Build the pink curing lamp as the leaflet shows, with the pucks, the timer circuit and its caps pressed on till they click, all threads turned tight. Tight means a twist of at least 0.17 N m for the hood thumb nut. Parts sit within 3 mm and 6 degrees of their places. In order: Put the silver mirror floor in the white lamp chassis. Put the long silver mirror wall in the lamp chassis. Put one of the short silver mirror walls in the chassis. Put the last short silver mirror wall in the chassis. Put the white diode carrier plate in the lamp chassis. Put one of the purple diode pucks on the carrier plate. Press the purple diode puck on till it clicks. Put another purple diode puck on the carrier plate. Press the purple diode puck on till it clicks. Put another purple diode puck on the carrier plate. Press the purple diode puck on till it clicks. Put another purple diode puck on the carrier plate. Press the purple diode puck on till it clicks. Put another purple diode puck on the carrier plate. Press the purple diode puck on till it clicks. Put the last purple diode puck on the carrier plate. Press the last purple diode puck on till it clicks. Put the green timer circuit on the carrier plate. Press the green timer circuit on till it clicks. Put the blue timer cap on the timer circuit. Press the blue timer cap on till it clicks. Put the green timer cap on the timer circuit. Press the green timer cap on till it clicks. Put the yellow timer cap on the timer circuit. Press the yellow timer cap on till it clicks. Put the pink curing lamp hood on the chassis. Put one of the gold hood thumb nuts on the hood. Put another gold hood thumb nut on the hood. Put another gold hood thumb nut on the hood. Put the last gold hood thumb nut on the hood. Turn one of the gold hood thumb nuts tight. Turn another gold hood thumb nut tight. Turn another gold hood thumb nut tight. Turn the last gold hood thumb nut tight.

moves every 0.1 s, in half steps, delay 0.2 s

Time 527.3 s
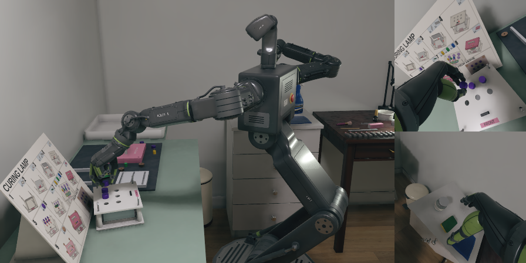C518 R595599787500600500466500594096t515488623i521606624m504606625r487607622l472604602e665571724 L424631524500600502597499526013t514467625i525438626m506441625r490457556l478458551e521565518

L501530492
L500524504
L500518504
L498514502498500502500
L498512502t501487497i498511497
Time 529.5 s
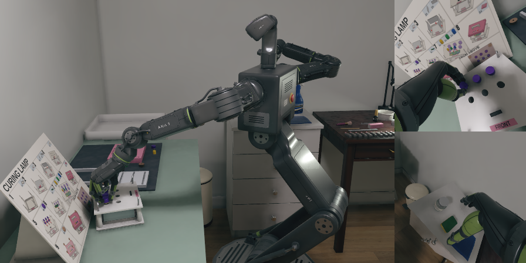C518 R595599787500600500466500594096t515488623i521606624m504606625r487607622l472604602e665571724 L424641520500600501597500526014t514468625i524438626m507441625r490457556l478458551e519566518

hold
hold
L500506500
L500512502
L500510502
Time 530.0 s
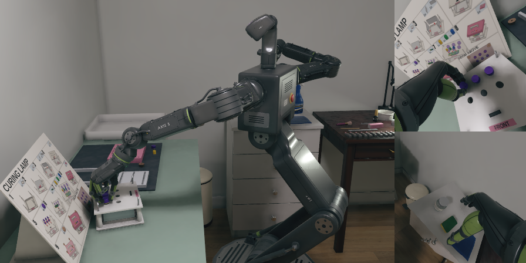C518 R595599787500600500466500594096t515488623i521606624m504606625r487607622l472604602e665571724 L424642520500600501597500525014t514468625i524438626m507441625r490457556l478458551e519566518

hold
hold
L500498502
L500488502t504486496
L498488502
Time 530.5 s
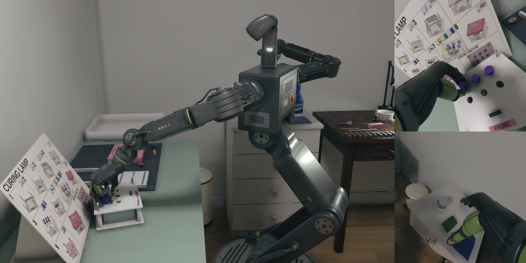C518 R595599787500600500466500594096t515488623i521606624m504606625r487607622l472604602e665571724 L424642520499600501597501525014t514468625i524438626m507441625r490457556l478458551e519566518

L498492502
hold
L500496502
hold
hold
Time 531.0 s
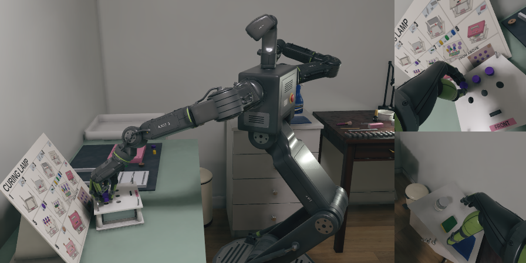C518 R595599787500600500466500594096t515488623i521606624m504606625r487607622l472604602e665571724 L424640520500600501597500525014t515468625i524438626m507441625r490457556l478458551e519565518

hold
hold
Lt501486496
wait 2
L498500500
L498500498
L500500498
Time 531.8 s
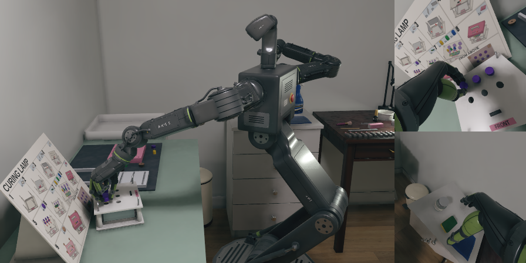C518 R595599787500600500466500594096t515488623i521606624m504606625r487607622l472604602e665571724 L424640520500600501597500525014t515468625i524438626m507441625r490457556l478458551e519565518

L500500500
L500504502
L498510502
L498512502
L500510502
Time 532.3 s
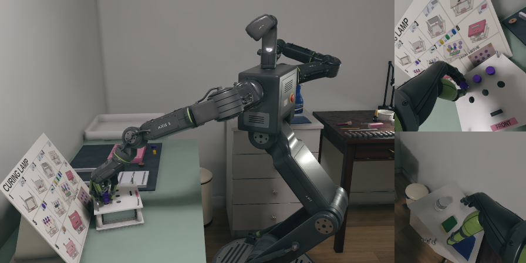C518 R595599787500600500466500594096t515488623i521606624m504606625r487607622l472604602e665571724 L424641520500600501597500525014t515468625i524438626m507441625r490457556l478458551e519566518

L500506502
hold
hold
hold
Lt500493498i499505499m500501499
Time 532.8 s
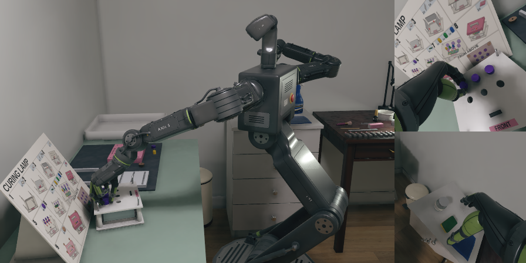C518 R595599787500600500466500594096t515488623i521606624m504606625r487607622l472604602e665571724 L424643520499600501597501525013t515468625i524438626m507441625r490457556l478458551e519566518

Lt500499500i500500501m500500501
Lt500502500i500498500m500498500
Lt500504500i500496499m500496500
Lt500507499i500494498m500492499r500501502l500501501
Lt501506499r500500504l500502505
Lt501505499i500499500m500496500r500501504l500501504
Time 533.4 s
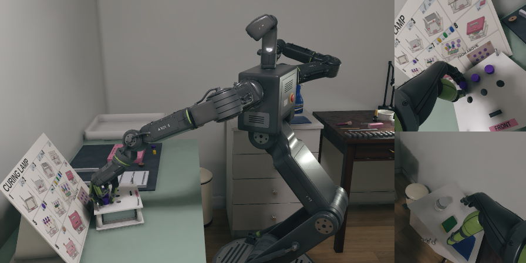C518 R595599787500600500466500594096t515488623i521606624m504606625r487607622l472604602e665571724 L424643520499600501597500525021t514471625i524434626m507436625r490457557l478459551e518566518

Lr500503504l500501503
L498494502m500501500r500503504l501501504
L498484502r500501505l501501505
L500478500500498498500t500495499i500503499m500502499r500500503l501500503
L502480500500498496500t501490499i499505499m499504499r500499499l500499499
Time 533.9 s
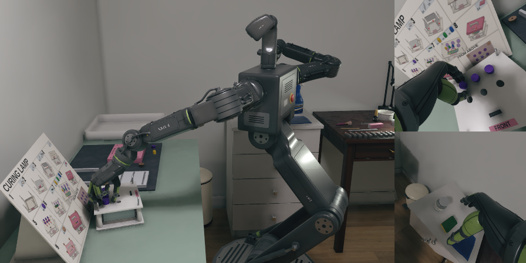C518 R595599787500600500466500594096t515488623i521606624m504606625r487607622l472604602e665571724 L424642520500600501597500525028t515476624i524433626m507433625r490460564l479461558e519566518

L504484500503500492500t500500501i500501499m499500500r500500501l500500501
L508490501505500484500t500498500i500501500m500502500r500499500l501500500
L510494501506500480500t499504501i500497501m500498501r500500502l500500501
L510494501506500480500i500498501
L508498503505502484500l500500501
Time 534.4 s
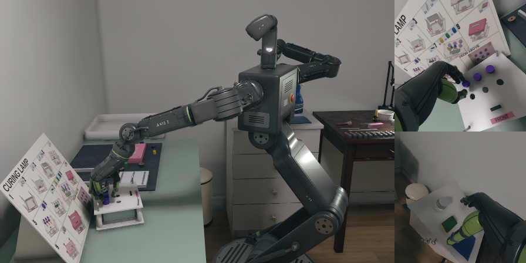C518 R595599787500600500466500594096t515488623i521606624m504606625r487607622l472604602e665571724 L426638519510599504596489526021t515471624i524435625m506435625r490459565l479461559e518566518

L506508503503502490500
L502514500501500494500
L502520500
L502528502
L502536502i501497501
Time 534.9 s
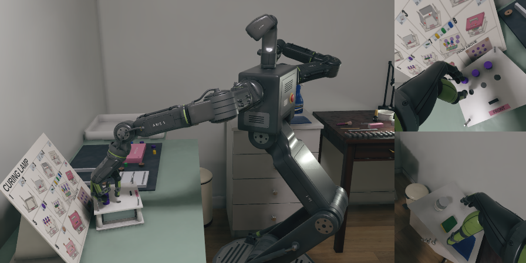C518 R595599787500600500466500594096t515488623i521606624m504606625r487607622l472604602e665571724 L428639519518598506595481525024t515473624i523436625m506434625r490460566l479461560e516567519

L504542500i501496501
L508548501i501493502
L510550503
Li502489504
Li502487505
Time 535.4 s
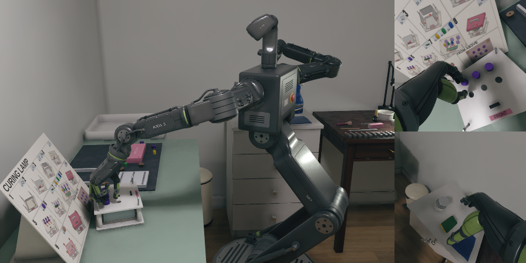C518 R595599788499600500466500594096t515488623i521606624m504606625r487607622l472604602e665571724 L426641519514599506595484526021t515473624i522440622m506434625r490460566l479461560e515568519

L514546501i503486506
Li503485506
L514548501i503483506
L514542503i503482506
L512528503i503481506
L512512503i503480505
L508496503i503481504
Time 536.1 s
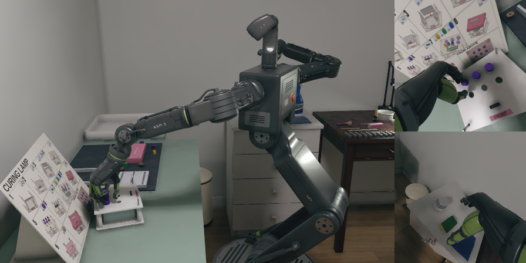C518 R595599787499600500466500594096t515488623i521606624m504606625r487607622l472604602e665571724 L427640519515599506595484526022t515474624i523439623m506434625r490460566l479461560e516568519

L504486500498500498500i502483503
L500480500497500506500i502486501
L502474502495500514500i499502499
L504468502494500520500i498512498e535484493
L504470502494500520500i498513498e535488493
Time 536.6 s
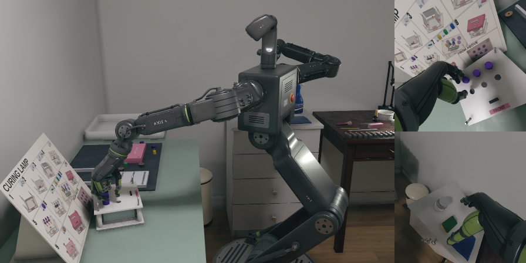C518 R594599787500600500466500594096t515488623i521606624m504606625r487607622l472604602e665571724 L428636519514599505596485525032t515474624i526419628m506434625r490460566l479461560e520565518

L502476502497500516500
L500486502497500510500
hold
hold
hold
